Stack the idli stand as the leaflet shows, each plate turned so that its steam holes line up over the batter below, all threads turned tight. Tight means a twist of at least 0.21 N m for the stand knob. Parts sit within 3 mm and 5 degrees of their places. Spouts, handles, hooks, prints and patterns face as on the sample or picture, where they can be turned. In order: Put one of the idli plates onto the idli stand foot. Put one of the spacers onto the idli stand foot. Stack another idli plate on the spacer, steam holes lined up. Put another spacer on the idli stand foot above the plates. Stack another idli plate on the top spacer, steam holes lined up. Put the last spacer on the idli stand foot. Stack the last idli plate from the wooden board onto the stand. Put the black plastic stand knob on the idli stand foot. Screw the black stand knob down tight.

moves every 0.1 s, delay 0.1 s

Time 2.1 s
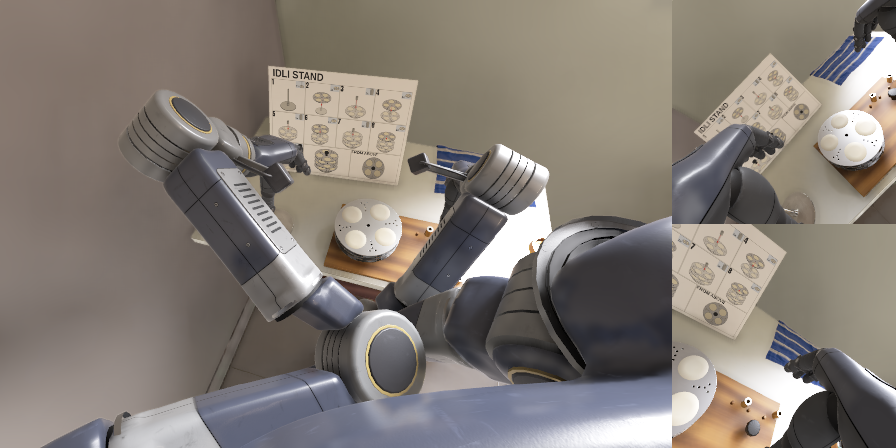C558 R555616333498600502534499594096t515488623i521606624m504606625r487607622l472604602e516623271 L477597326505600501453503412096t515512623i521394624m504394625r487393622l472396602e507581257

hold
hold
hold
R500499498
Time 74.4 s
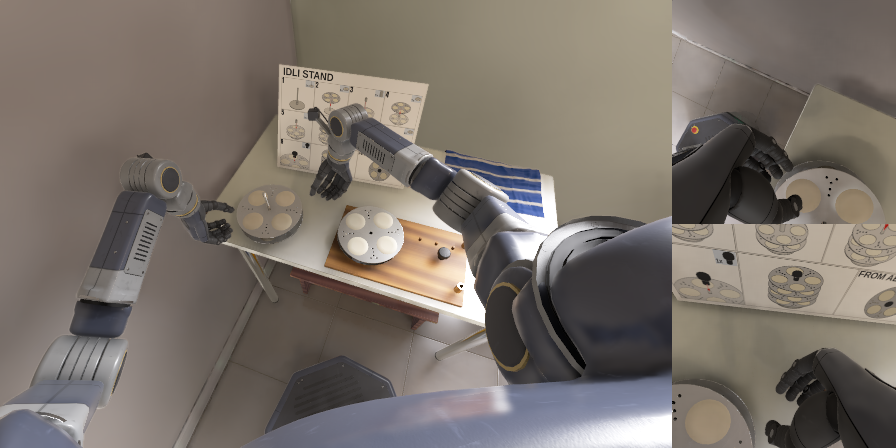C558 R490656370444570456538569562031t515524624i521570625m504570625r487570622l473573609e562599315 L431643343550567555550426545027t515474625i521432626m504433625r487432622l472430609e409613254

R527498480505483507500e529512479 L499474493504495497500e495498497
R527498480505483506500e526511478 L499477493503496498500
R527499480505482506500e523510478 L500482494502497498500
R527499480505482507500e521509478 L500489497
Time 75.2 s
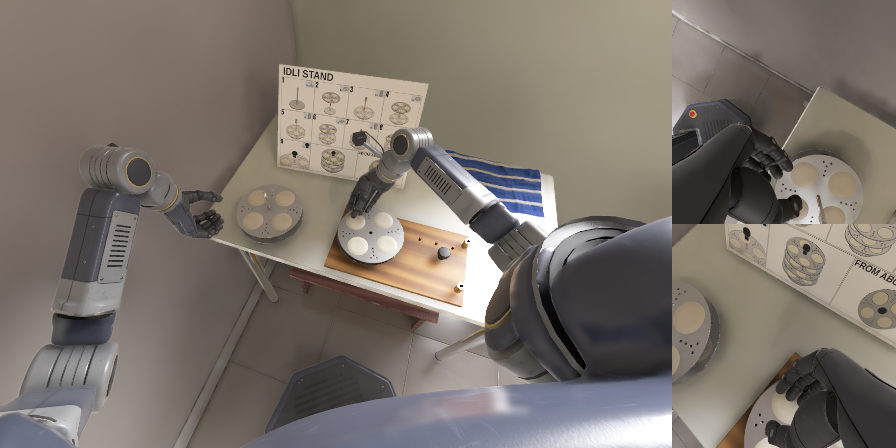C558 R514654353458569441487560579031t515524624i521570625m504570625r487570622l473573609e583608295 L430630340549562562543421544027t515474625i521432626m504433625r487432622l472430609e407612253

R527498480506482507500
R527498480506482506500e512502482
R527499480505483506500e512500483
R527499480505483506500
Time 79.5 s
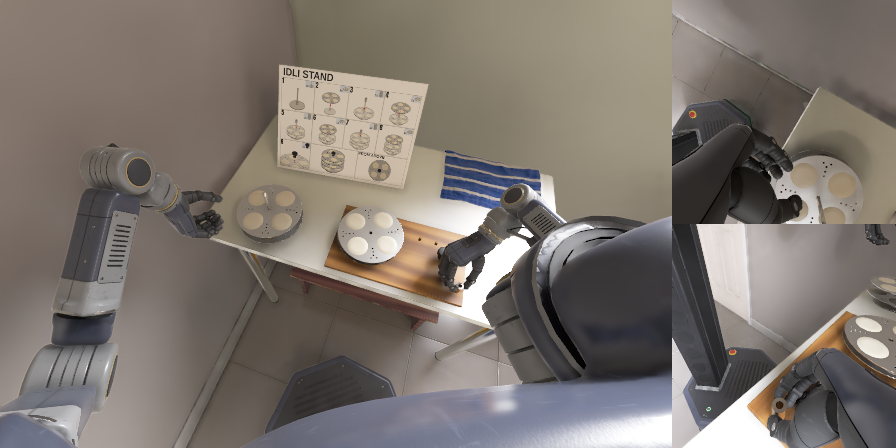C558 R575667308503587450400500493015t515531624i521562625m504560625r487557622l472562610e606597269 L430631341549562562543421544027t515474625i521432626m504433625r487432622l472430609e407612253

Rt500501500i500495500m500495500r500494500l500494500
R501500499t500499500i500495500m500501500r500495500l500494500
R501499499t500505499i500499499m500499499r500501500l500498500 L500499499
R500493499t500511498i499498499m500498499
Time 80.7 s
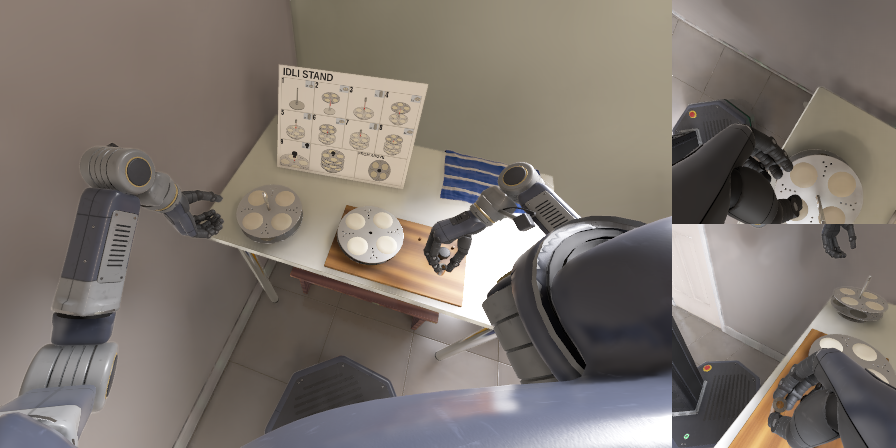C558 R557651316493587451402501517011t516533624i521560625m504558626r488554622l472556610e606597267 L430631341549562562543421544027t515474625i521432626m504433625r487432622l472430609e407612253

R455486518501519500500t500509497
R455487517501519500500t500510497i500494498
R455487517501519500500t500511497
R455486518501518499500r500499500l500499500
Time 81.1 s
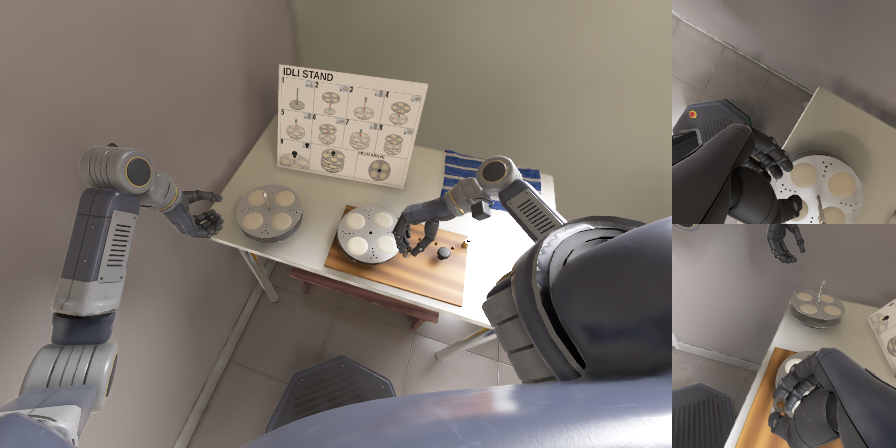C558 R536645325480588456410501544011t515533624i521560625m504558625r488554622l472556610e603601268 L430630341549562562543421544027t515474625i521432626m504433625r487432622l472430609e407612253

R455486518501518499500m501496498e493505513
R455487518501519500500i499493498e493504515
R455487517501519500500
R455487517501519500500
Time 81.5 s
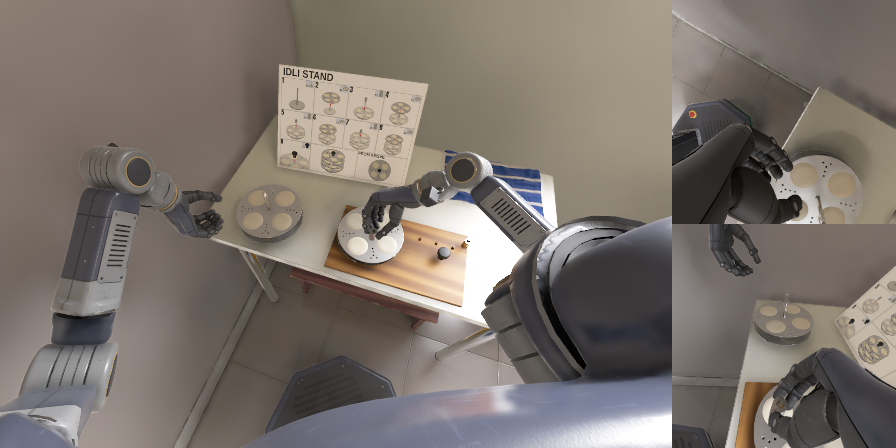C558 R516639333470588464426502567010t515533624i521560625m504558625r488553622l472555610e600603275 L430630341549562562543421544027t515474625i521432626m504433625r487432622l472430609e407612253

R455487517501519500500
R455486518501519499500
R455486518501519499500
R455487517501519500500
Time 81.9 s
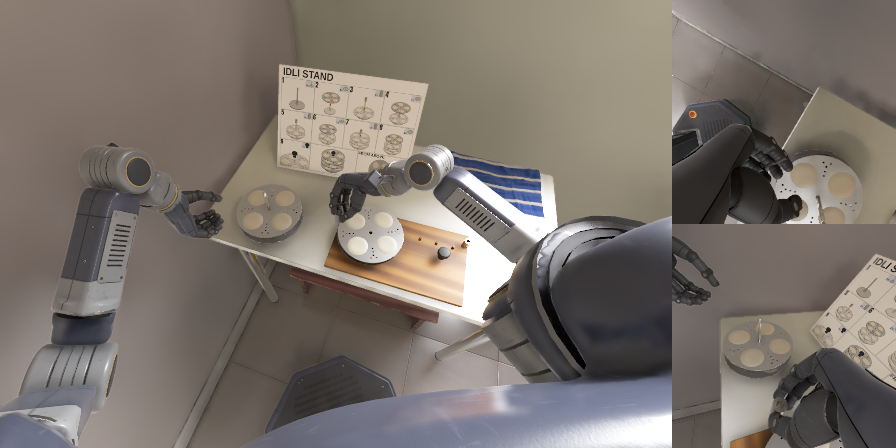C558 R496634342462589474447502585011t515533624i521560625m504558625r488553622l472555610e592605287 L430630341549562562543421544027t515474625i521432626m504433625r487432622l472430609e407612253

R456489517501519500500
R458492516501518499500
R460496516501518499500e462503529
R460499516501518499500e459501527
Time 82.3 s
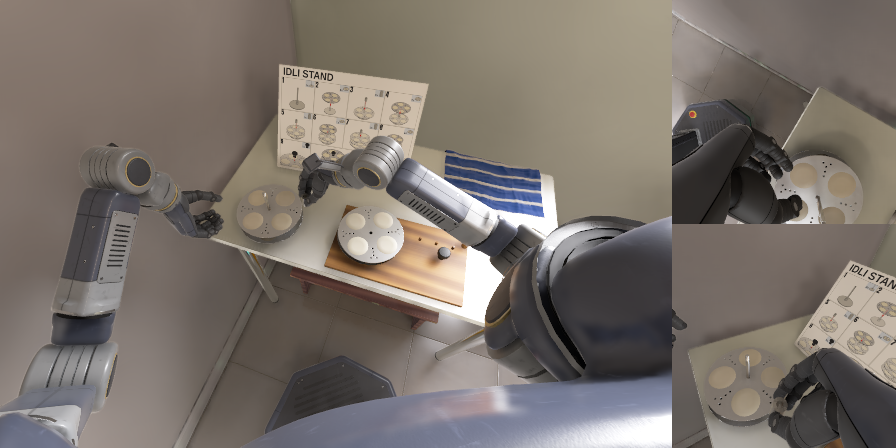C558 R478630350457589486471501596011t515533624i521560625m504558625r488553622l472555610e577608300 L430630341549562562543421544027t515474625i521432626m504433625r487432622l472430609e407612253

R460502516501518499500e456499526
R460503516501518500500e454497524
R462503515501518500500e454494521
R469505512501514500500
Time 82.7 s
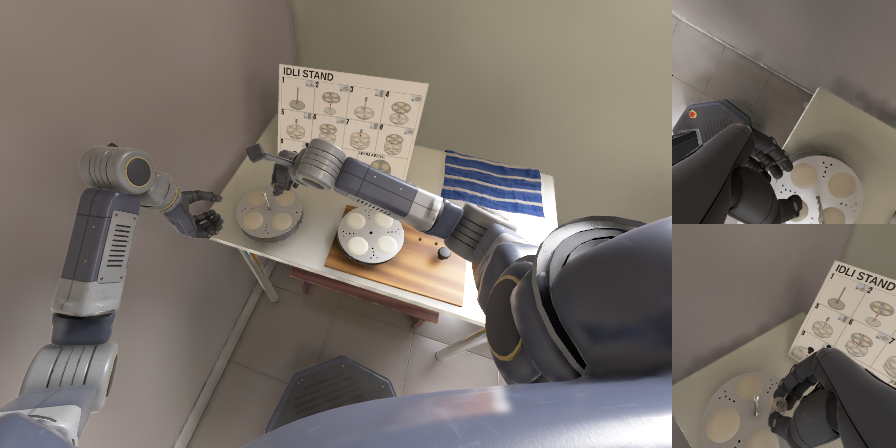C558 R460631357455590498497501600011t515533624i521560625m504558625r488553622l472555610e557606311 L430630340549562562543421544027t515474625i521432626m504433625r487432622l472430609e407612253

R478507508501509500500
R489507504500505500500
R496504501t500509498i500494499
R500502500t500507498i500495499m500497499
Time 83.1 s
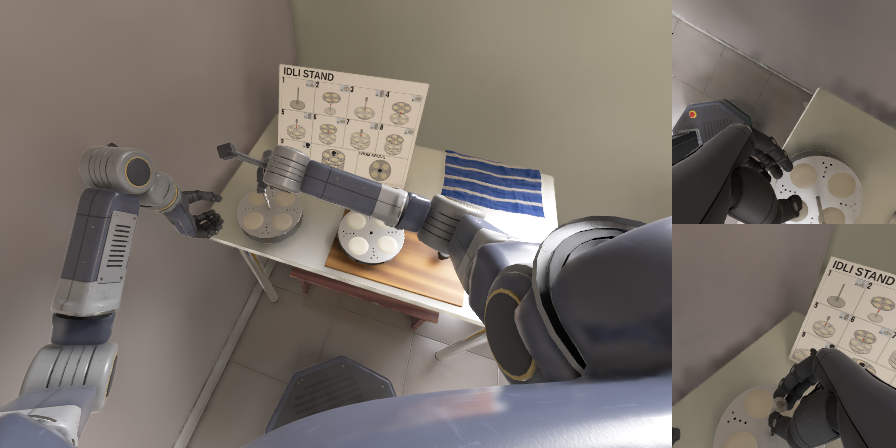C558 R453634360456590502506500600011t515533624i521560625m504558625r488553622l472555610e550606313 L430630340549561562543421544027t515474625i521432626m504433625r487432622l472430609e407612253

hold
hold
hold
hold
hold
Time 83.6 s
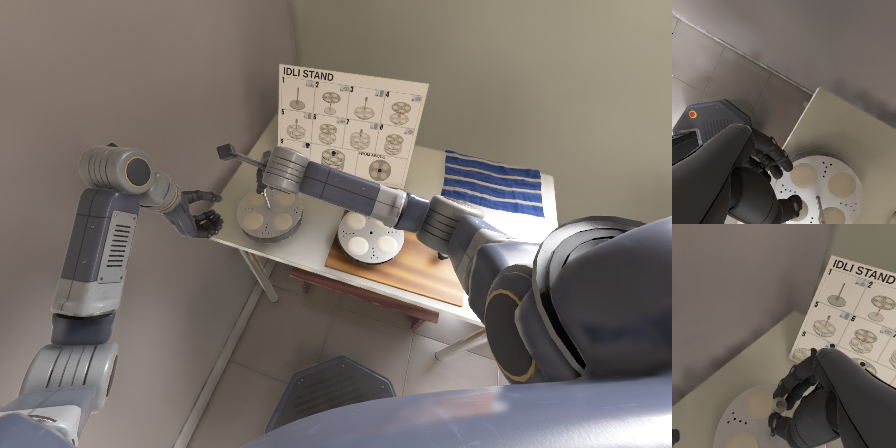C558 R453634360456590502506500600011t515533624i521560626m504558625r488553622l472555610e550606312 L430630340549561562543421544027t515474625i521432626m504433625r487432622l472430609e407612253

R502499499
hold
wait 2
R501500499501500499500
R502501498502500498500
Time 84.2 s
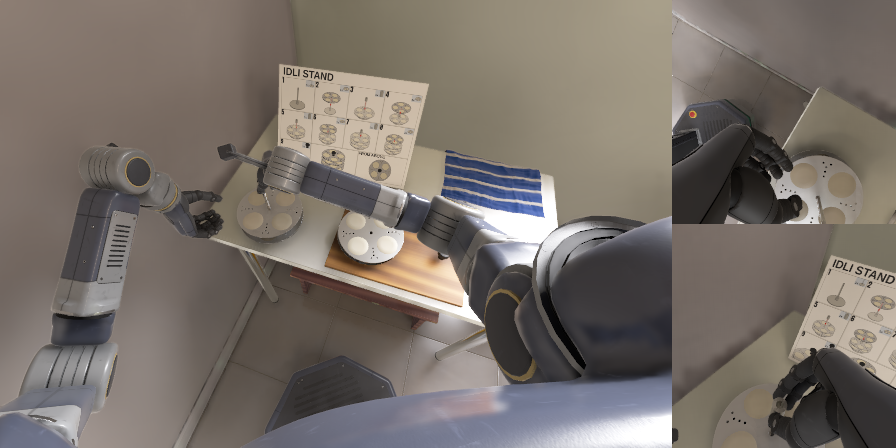C558 R454634360456590503506500600011t515533624i521560626m504558625r488553622l472555610e550606312 L430630340549561562543421544027t515474625i521432626m504433625r487432622l472430609e407612253

R502502498503500499500
R501505498502500499500
R501509499
R500514499
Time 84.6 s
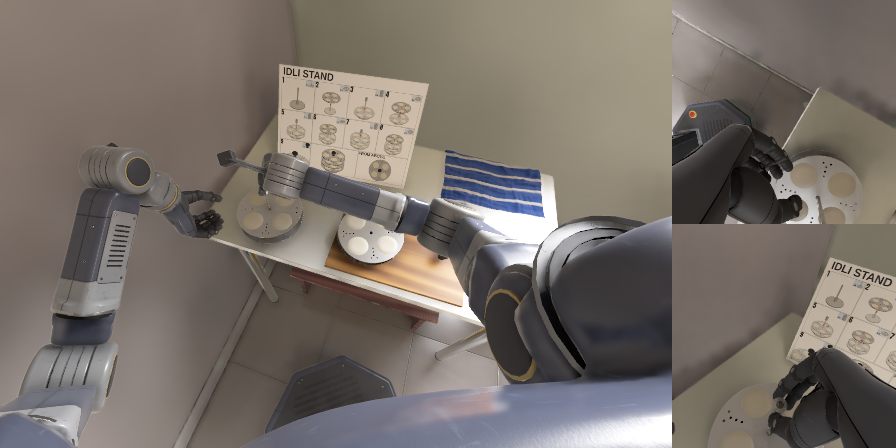C558 R454637360458591505506497600011t515533624i521560626m504558625r488553622l472555610e550607311 L430630340549561562543421544027t515474625i521432626m504433625r487432622l472430609e407612253

R501522499
R501529499e501507493
R501530499e501506493
R501527499t500506499i500496499e499506493
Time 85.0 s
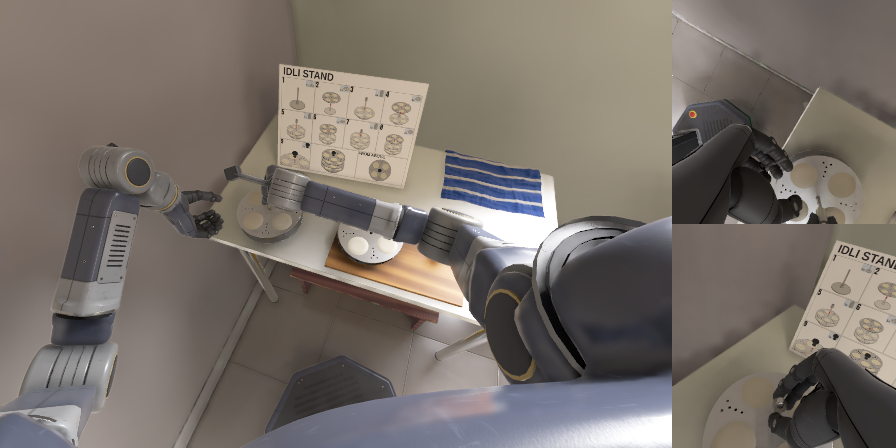C558 R454649360458591505506497600011t515533624i521560626m504558625r488553622l472555610e550610308 L430630340549561562543421544027t515474625i521432626m504433625r487432622l472430609e407612253

R501518499t500502500i500499500m500499500e499504495
R501509499t500499500i500501500m500501500r500501500l500501500
Rt500498500i500502500m500502500r500503500l500503500
R500500499t500497500i500503500m500504500r500504500l500504500
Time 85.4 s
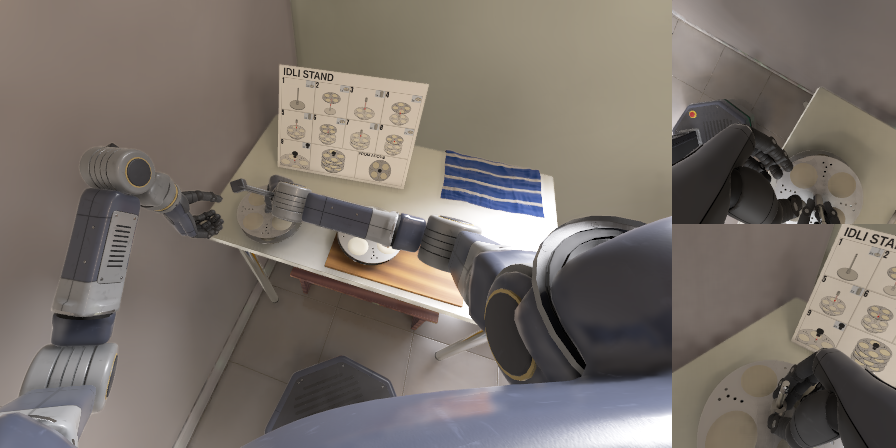C558 R454654360458591505506497600014t515531625i521561626m504559626r488554622l472556610e550611306 L430631340549561562543421544027t515474625i521432626m504433625r487432622l472430609e407612253

Rt500496500i500504500m500505500r500505500l500505500
Rt500496500i500506500m500508500r500509500l500511500
Ri500504500m500506500r500509500l500510500
Rr500508500l500508500
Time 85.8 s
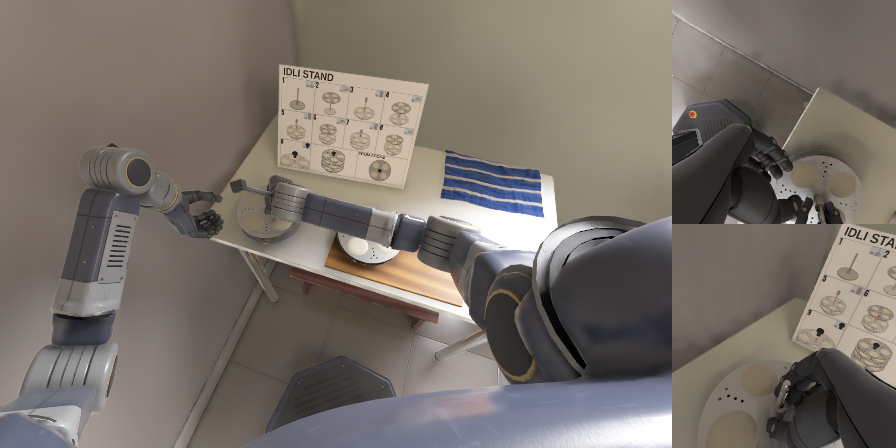C558 R454654360458591505506497600025t515527625i521567626m504567626r488563622l472567610e550611306 L430631340549561562543421544027t515474625i521432626m504433625r487432622l472430609e407612253

L501499499
R501498500 L504499499
R502497500r500501500 L509499500500502501500
R505491499 L516500501500504502500
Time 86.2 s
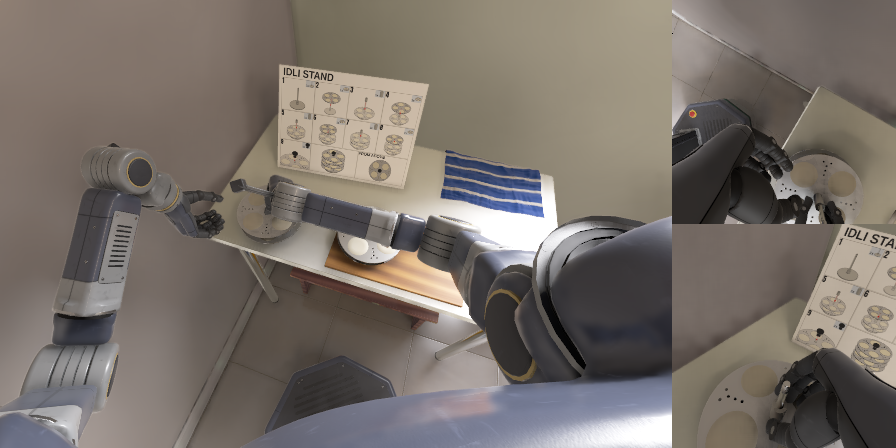C558 R454654360458591505506497600026t515526625i521567626m504568626r487568622l472570610e550611307 L432631341549562561544422544027t515474625i521432626m504433625r487432622l472430609e408612254

R509484498 L523499502499506503500
R517480498500501500500 L527499502499508503500
R525480498499502501500e518500497 L528499502499508503500
R532486496497506501500e521503492 L528499502498508503500
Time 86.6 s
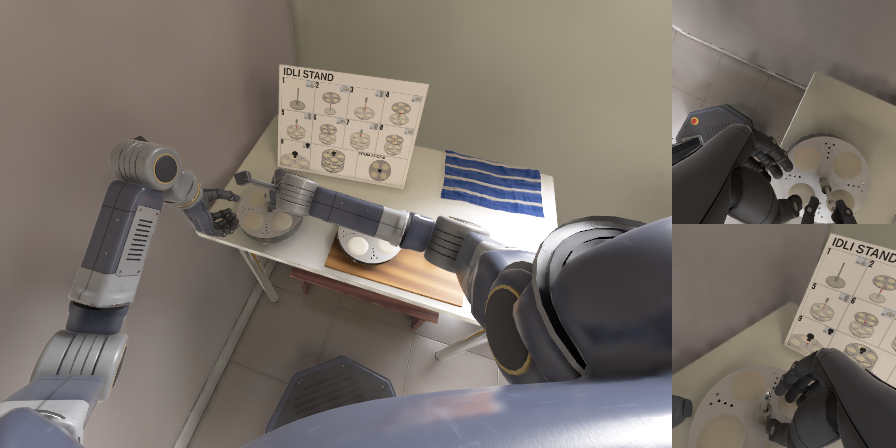C558 R461646359457590505507498600026t515526625i521567626m504568626r487568622l472570610e556612305 L442631342553565555552424540027t515474625i521432626m504433625r487432622l472430609e410611258

R537492496494510502500e519507487 L529499502498508504500
R538498495492514502500e515509483 L528499502499508503500
R538501494491516502500e512509482 L528499502499507503500
R537503494491516502500e510509482 L528500502499508503500
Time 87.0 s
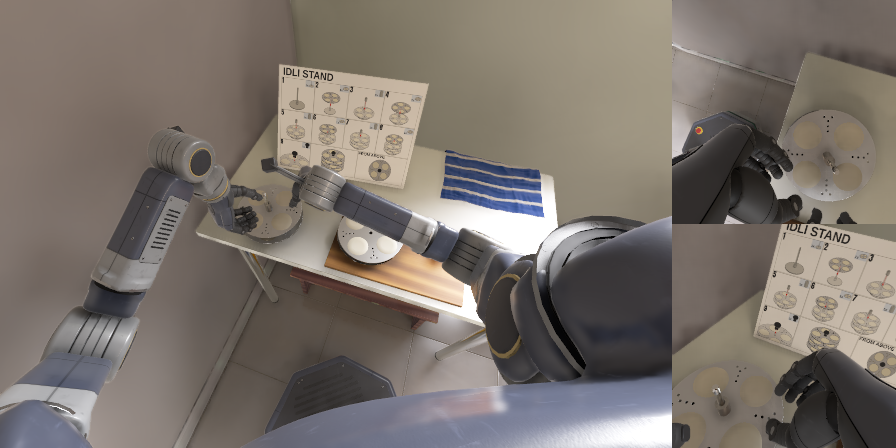C558 R477645358456589504526509596026t515526625i521567626m504568626r487568622l472570610e563615298 L455631343555569547560428535027t515474625i521432626m504433625r487432622l472430609e413608265

R537503494491517502500e509509482 L528500502499508503500
R537503494491517502500e508508482 L528499503499508503500
R537503495491517503500e507508482 L528499503499508503500
R538504495491516503500e506507483 L526503502499508503500
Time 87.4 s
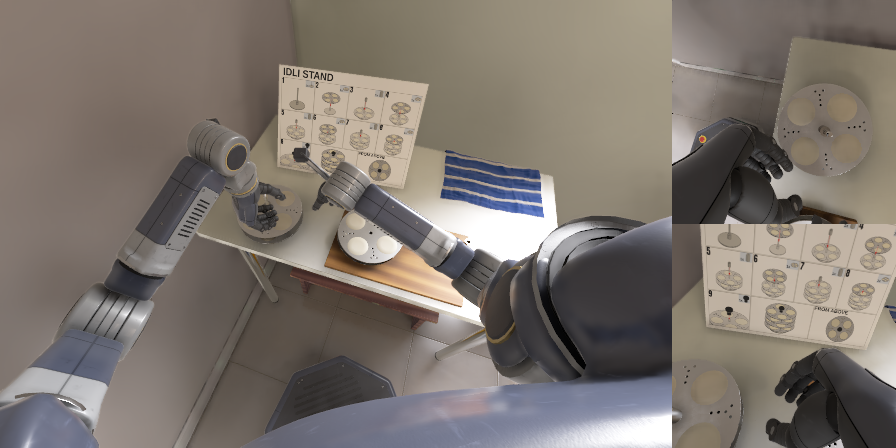C558 R493646356453588504549523584026t515526625i521567626m504568626r487568622l472570610e567619289 L467631344557572539567432529027t515474625i521432626m504433625r487432622l472430609e418604273

R537503494490516502500 L524507501499508503500
R537503494490517502500 L522512501499508503500
R537503494491517502500 L521516502498507503500
R537503494491517502500 L520518502498507503500e512495509
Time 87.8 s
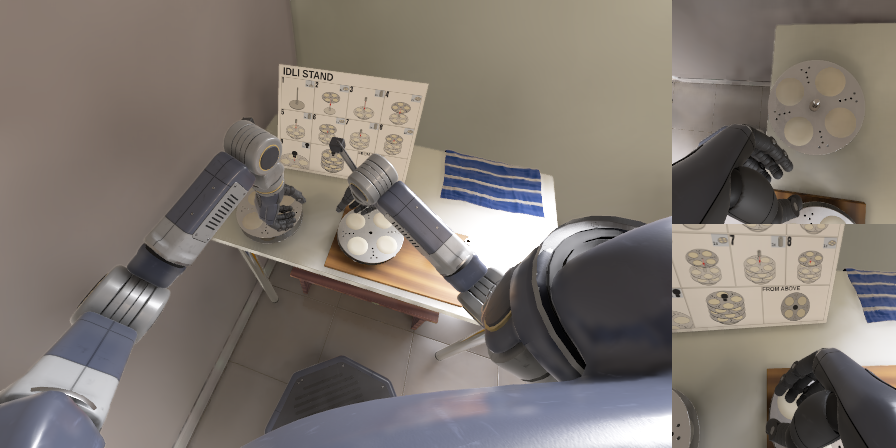C558 R510647353450587504567536565026t515526625i521567626m504568626r487568622l472570610e568622281 L477636345558576530573436522027t515474625i521432626m504433625r487432622l472430609e423602277

R537503494491516502500 L520518501499508503500e511495508
R537503494491516502500 L520518502499508503500
R537503494491517502500e505500493 L520519501499508503500
R537503493491517502500 L520518501499508503500
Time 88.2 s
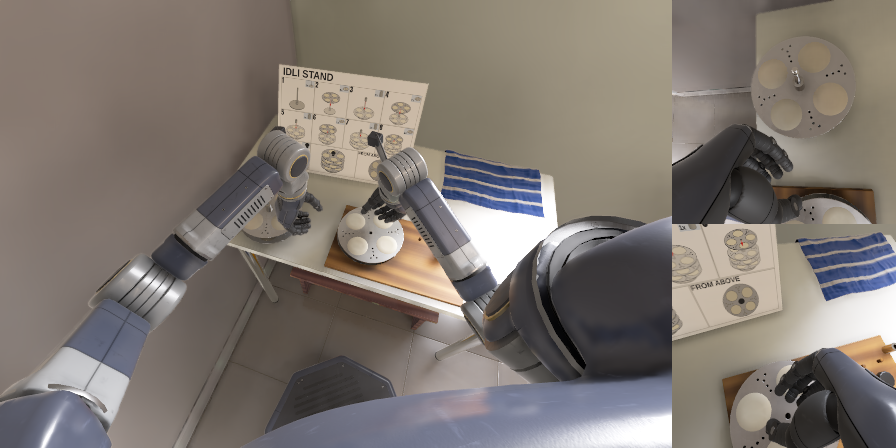C558 R526649351448585505579546541026t515526625i521567626m504568626r487568622l472570610e569624276 L486645346557579521579440514027t515474625i521432626m504433625r487432622l472430609e429601280

R537504494491516502500 L520518501499508503500
R535507494491516503500 L521517502499508503500
R532510494491516502500 L521515502499507503500
R525511495492513502500 L517511501499506503500
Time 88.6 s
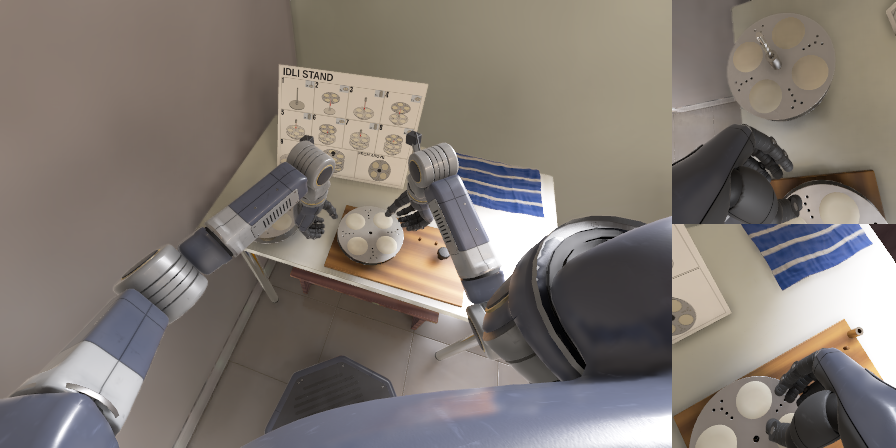C558 R541652349446584507584553513026t515526625i521567626m504568626r487568622l472570610e570624273 L495653347555582513583444506027t515474625i521432626m504433625r487432622l472430609e438599284

R518510496494510501500 L512508500500504502500
R510506498 L507504499500502501500
R503502499499502500500
L500499499
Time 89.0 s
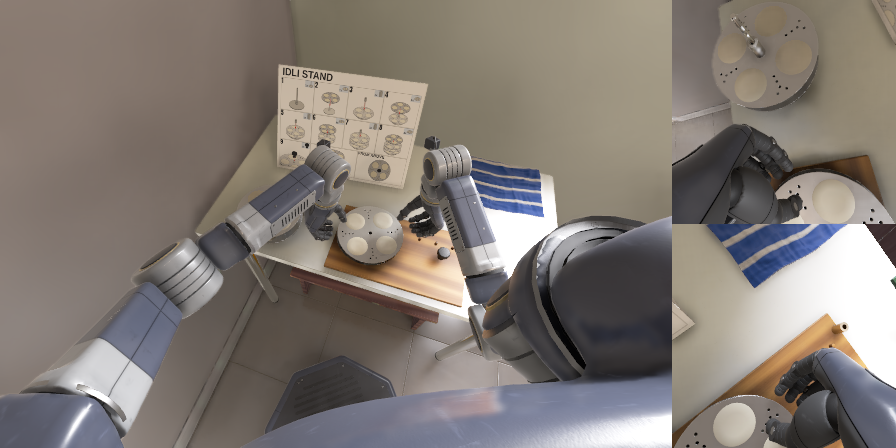C558 R546655349445583507584555502026t515526625i521567626m504568626r487568622l472570610e569624273 L499655347554584510584446503027t515474625i521432626m504433625r487432622l472430609e442598285

hold
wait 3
R499499498
R498498498
hold
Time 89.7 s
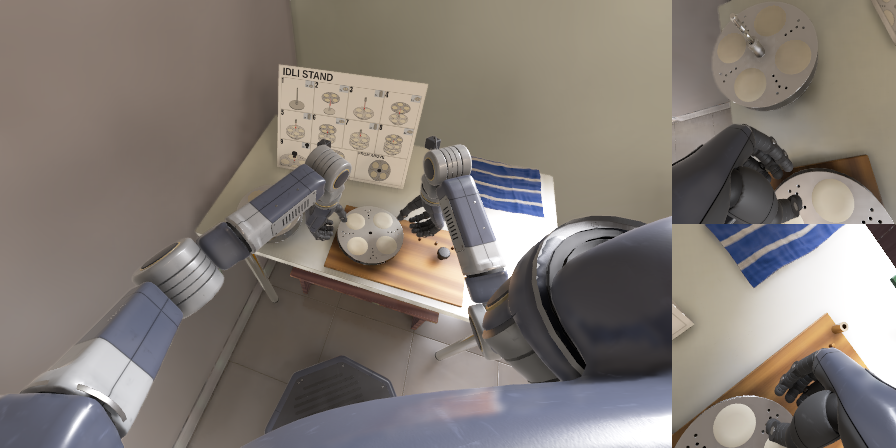C558 R546655348445583507584555502026t515526625i521567626m504568626r487568622l472570610e569624273 L499655347554584510584446503027t515474625i521432626m504433625r487432622l472430609e442598285

hold
hold
R499505499501500501500e501501497 L500503498501500499500
R498511498502501501500e498503492 L500507497502499498500
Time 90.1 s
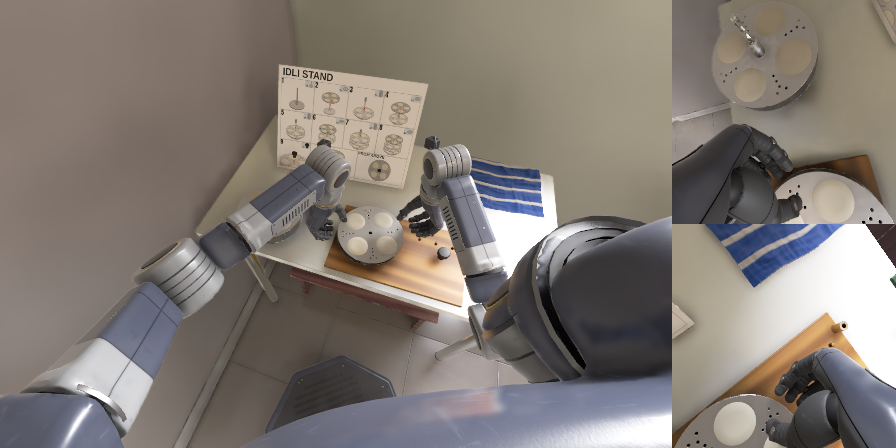C558 R546656349445583507583555502026t515526625i521567626m504568626r487568622l472570610e570624272 L499656347554583511584445502027t515474625i521432626m504433625r487432622l472430609e442598284

R497515498 L501510498
R497516498 L502512499
R496516499 L504512499
R497514499 L505509499
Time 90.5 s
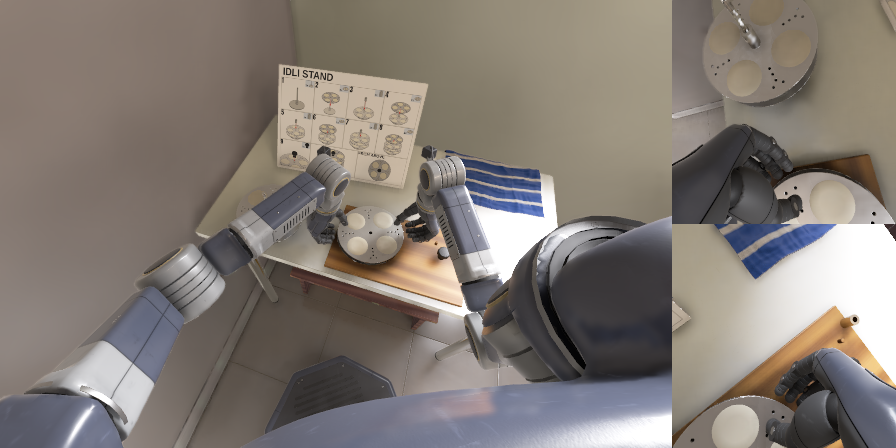C558 R545663348444583509583556502026t515526625i521567626m504568626r487568622l472570610e567626269 L500661347555583512583444503027t515474625i521432626m504433625r487432622l472430609e443600283

R498509499 L507504499
L510501498
L509500499
L507500499
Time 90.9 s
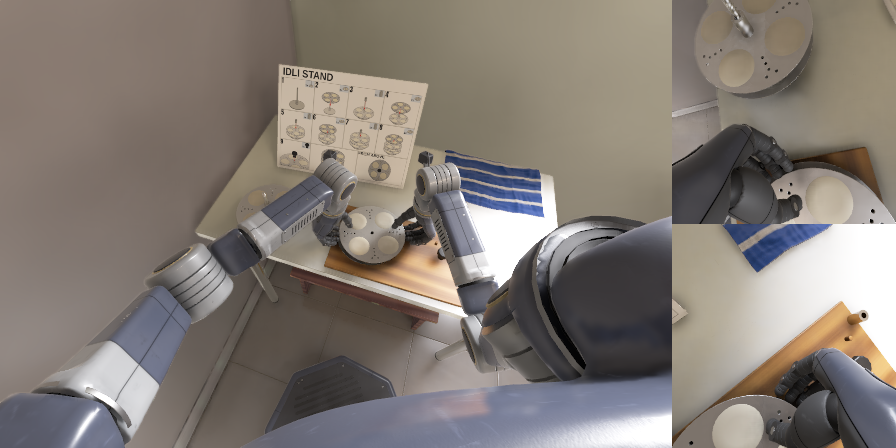C558 R544666348444583509583556502026t515526625i521567626m504568626r487568622l472570610e566626268 L504662347555583512583444503027t515474625i521432626m504432625r487432622l472430609e446599284

R499494499 L498499499
R498490499 L491499498e491500500
R496492498 L488501498
R493495498 L490503499
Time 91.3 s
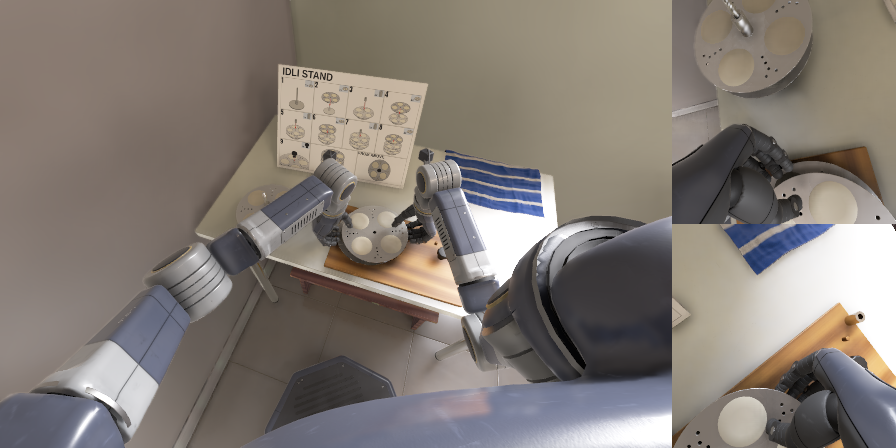C558 R544663348445583509583555502027t515526625i522568626m504568626r487568622l472570610e566626269 L502663347555582512583444503027t515474625i521432626m504433625r487432622l472430609e444599284

R489498498i499499499 L494507499
R485499499 L498509499
R483500499 L500506498
R484501498500500501500 L500500499
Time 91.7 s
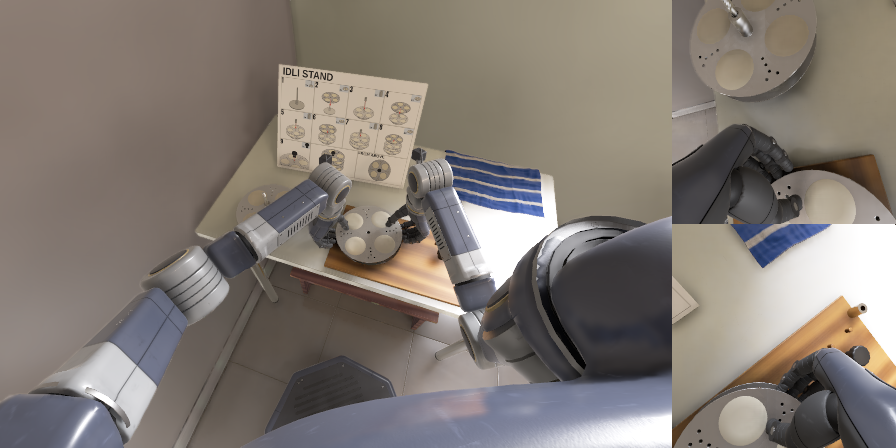C558 R538663348445583509583555502027t515526625i521568625m504568626r487568622l472570610e565626270 L501666346555583512583444503027t515474625i521432626m504433625r487432622l472430609e444600283

R490499498500500502500i500498500r500499499 L500493499500501498500
R495497499499499504500 L500488499499501496500
R499491499499499507500e507497504 L500484499499501493500
R502487499499499508500r500498500 L498483499500500492500i499503499
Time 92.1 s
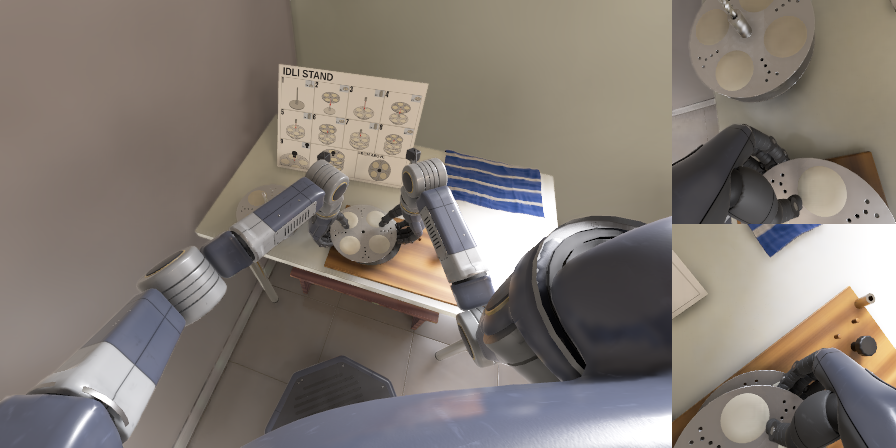C558 R535662348439579507579561502027t515526625i521568626m504568626r487569621l472570610e566626271 L501662347560579511580440502028t515474625i521431626m504433625r487431622l472430609e441601282

R502485499500500508500i500497499 L497485498500500492500r501501499
R502487498500500507500 L497488498500500493500i499503499
R501492498500500504500 L498492499500500495500i500503500
R501496499
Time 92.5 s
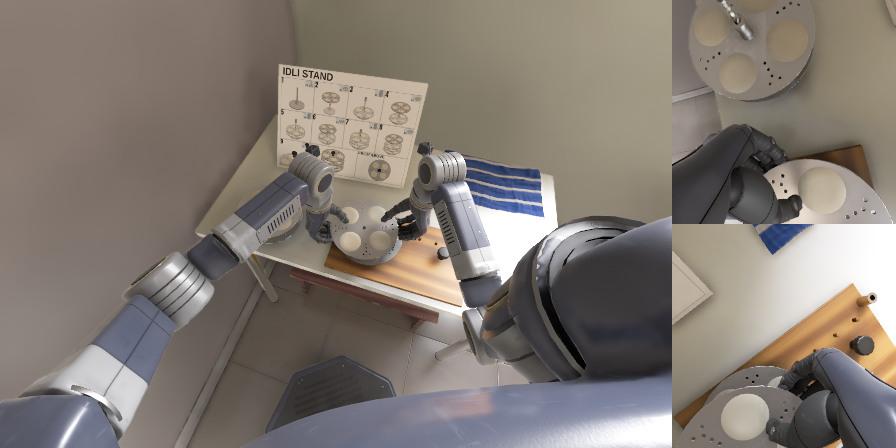C558 R536657348432573507573568502026t515526625i521566625m504568626r487568622l472570610e567625271 L501657347568573511573432502027t515474625i521433625m504433625r488432621l472430609e437602281

L499499499r500501500
R500499499i501499500
Rr501499500
R499498499 L498498499
R495494500500499500500i500499500 L495494499r500501500
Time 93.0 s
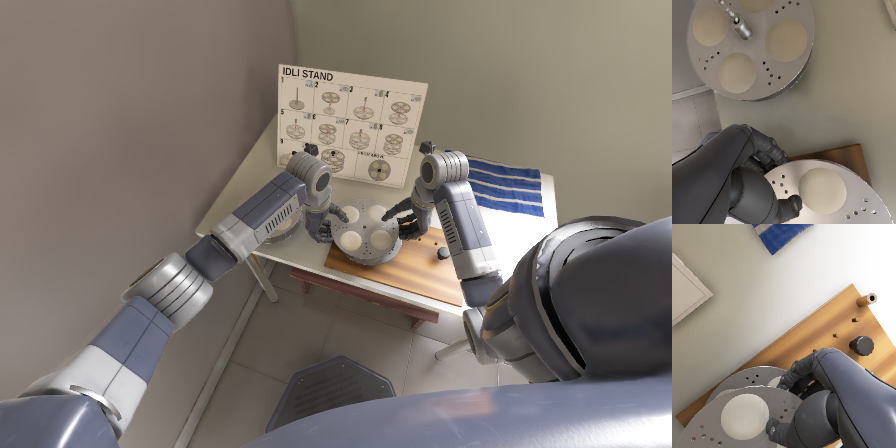C558 R536656348432573507573568502026t515526625i522567625m504568626r488568622l472570610e567625271 L500657347568573511573432502026t515474625i521433626m504433625r488432622l472430609e437602281

R490488502 L490487500500499500500
R482478505500496500500i499500500r500498499 L482477500500496500500
R475468509500493500500 L475468499500493500500e482494501
R470462511499491499500 L472463499500491500500i500501499e480492501
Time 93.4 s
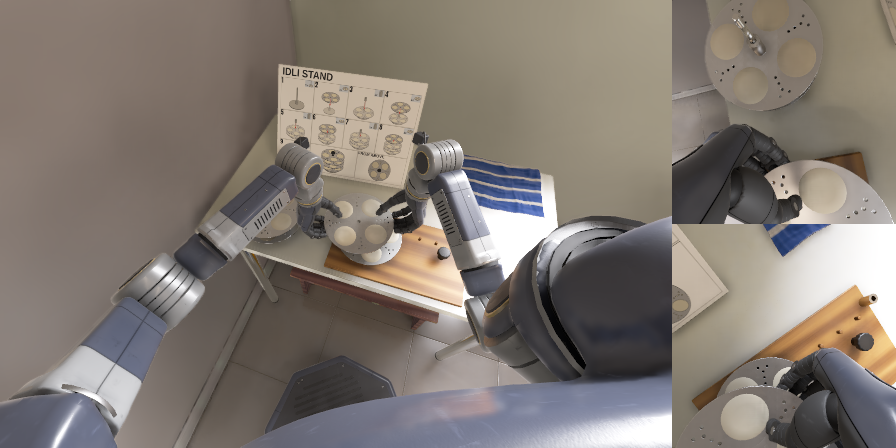C558 R529648351431573503573568506026t515526625i521567625m504568626r488568621l472570610e570622280 L493648347567573515573432507026t515474625i521433626m504433625r488432622l472430609e431601280

R469461512499490499500r499499500 L471463498499490500500r499501500
R469466513499489500500 L471467498499490500500
R469473512500489501500 L472473498499490500500
R469484512500490500500 L473484498499490500500
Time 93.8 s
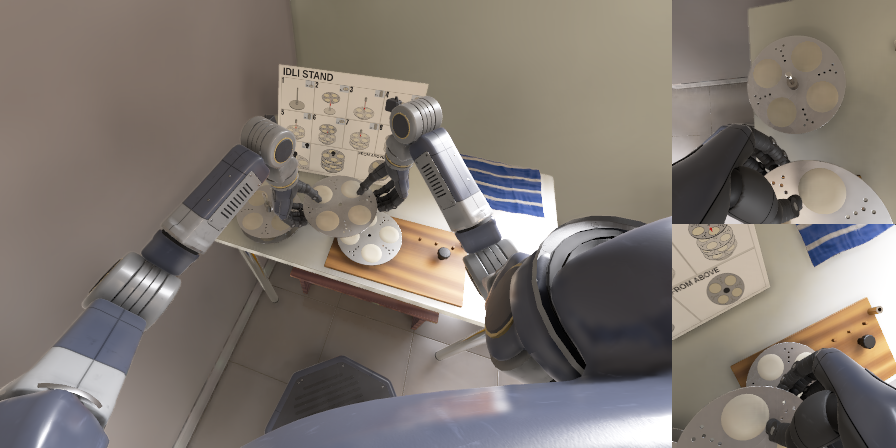C558 R515634356432573491571568517026t515526625i521567625m504568626r487568622l472570610e569613298 L481634347564573524571432518026t515474625i521433625m504433625r487432622l472430609e424600279

R469493512500490500500e489483528 L472493498500490499500
R466498513500490500500e486483526 L470499499500490499500i500501500r501501499
R462500513499489500500e480482526 L468500499499489500500
R461500513499489500500e476481525 L467500499499489500500
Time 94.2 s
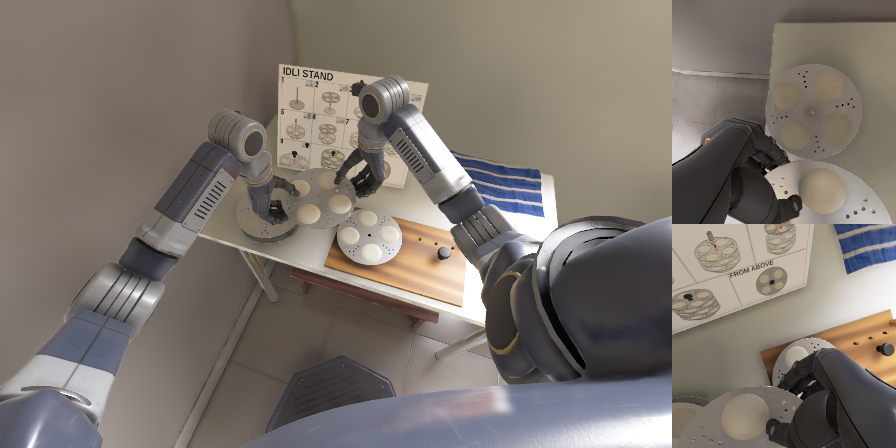C558 R500633362435573479568568527027t515526625i521568625m504568626r487568622l472570610e562605310 L468632348560573533566431530027t515474625i521433625m504433625r487432621l472430609e419601276

R461500514500489500500i501499500r501499499 L467501499499489500500
R461499514500489500500 L468500499500488500500e488501492
R461499513500489500500 L469500499500488500500i501501501
R461500513500489500500i500499500 L469500499499489500500
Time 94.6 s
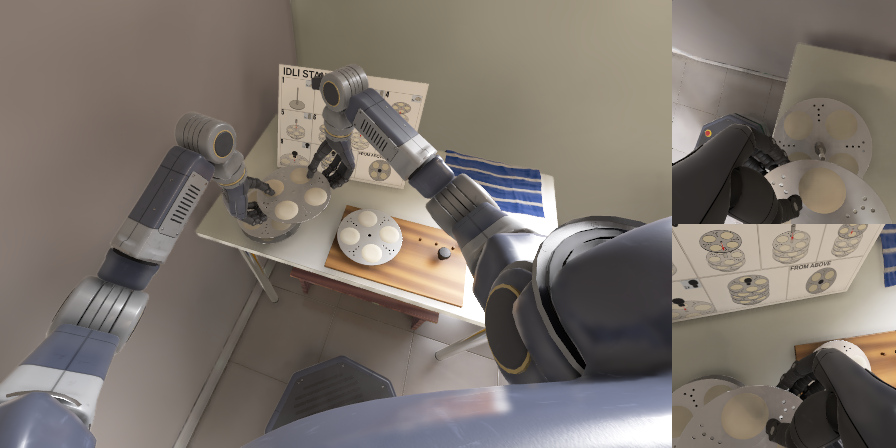C558 R483633368440573468563568538027t515526625i522568626m504568626r488568621l472570610e550597319 L454633348554573543560431541027t515474625i521432625m504433625r488433621l472430609e414603271

R461501512500489500500 L470501500499489500500i500501500
R465502511500490500500 L473502500499490500500
R470503509501492500500 L478504500500492500500
R480506505501495500500 L485506500500495500500i500502499
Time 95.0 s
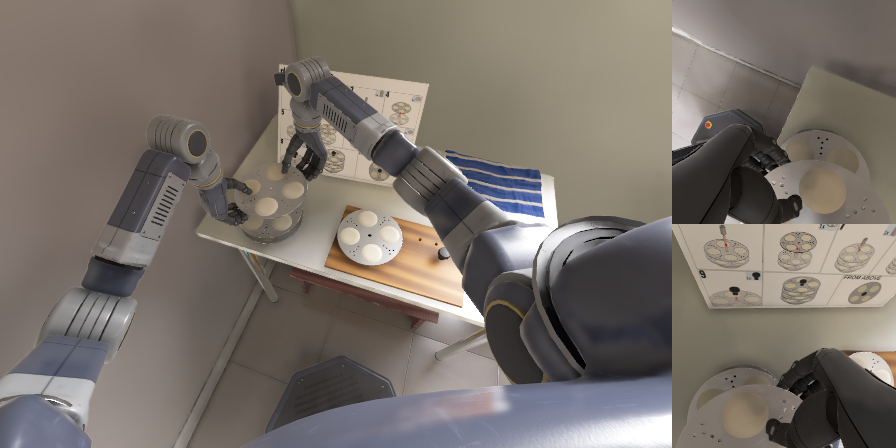C558 R468635373445573459556568546027t515526625i522568626m504568626r488568621l472570610e535588323 L442635349547573549553432551027t515474625i521432626m504433625r488432621l472430609e412604268

R488508502i499498500r500499500 L490508499500497500500r500500501
R494507501500499500500 L495507499
R498505500i499498499 L498505500
Li499501500
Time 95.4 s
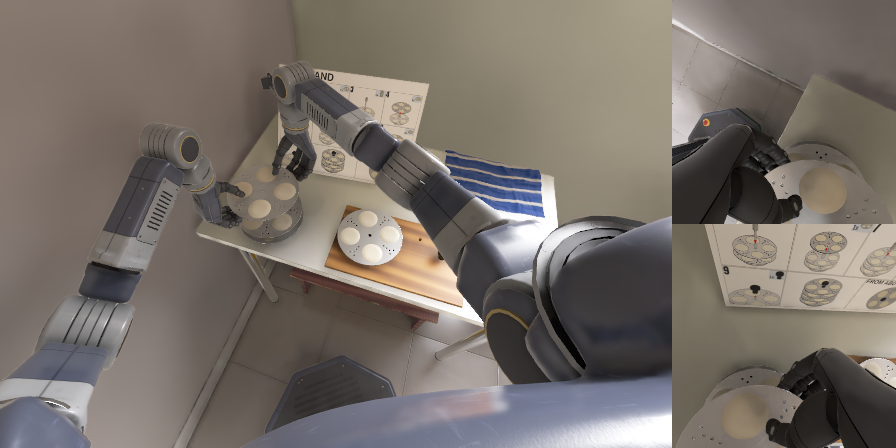C558 R464638374447573457555569548026t515526625i521567626m504568626r488568621l472570610e530586323 L439638349546573551551432552027t515474625i521433625m504433625r488432622l472430609e411605267

Rr499498500 Lr500501499
R501499499 L501499498
Li500502500
hold
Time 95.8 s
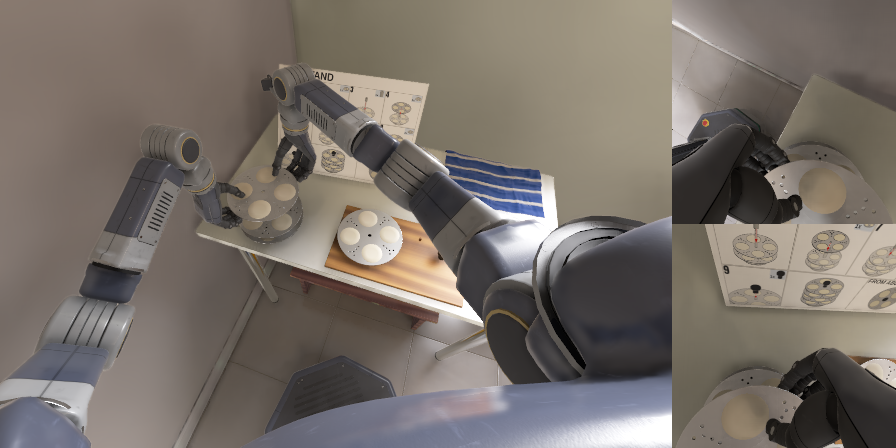C558 R464638374446573457555569548026t515526625i520567625m504568626r487568622l472570610e530586323 L439638349546573551551432552027t515474625i521433626m504433625r488432622l472430609e411605266

L500499499r500501500
Ri501499500r501499500
R501499498i501500500
L501499499r500502499
R501501498 L501501499
R501503498r500498499 L501503498e498498501
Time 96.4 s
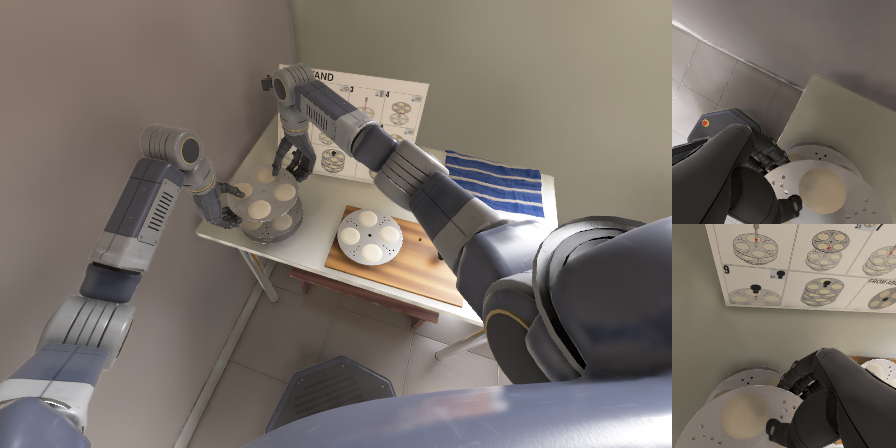C558 R464639374446573457555568548027t515526625i521568625m504568626r488568622l472570610e530586323 L439638349546573551551432552027t515474625i521433626m504433625r487432621l472430609e411605267

R501507498 L501507498i500501499
R501511498 L500511499
R501517499 L500518499
R501521499i499498500 L500521499
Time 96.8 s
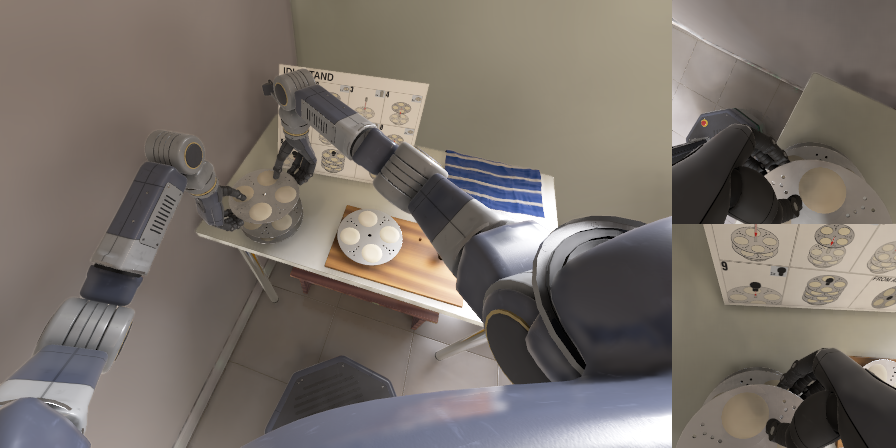C558 R464643374446573457555569548027t515526625i521568625m504568626r488567621l472570610e529588322 L439643349546573550551432552027t515474625i521433625m504433625r487433621l472430609e412607265

R501519498 L500519499r500500501
R501514498 L500515499
R501508499r500499500 L500508498
R502503499 L500503497
